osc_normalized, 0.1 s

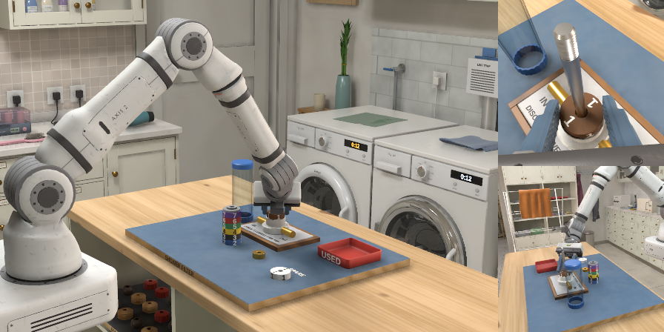R 698 -2 91, 53 55 -64, 72 -70 -1, 43. Camera -637 -1317 683, 66 70 -25, 73 -69 1

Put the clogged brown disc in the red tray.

[0.001, 0.000, 0.081, 0.000, 0.000, 0.000, 0.40]
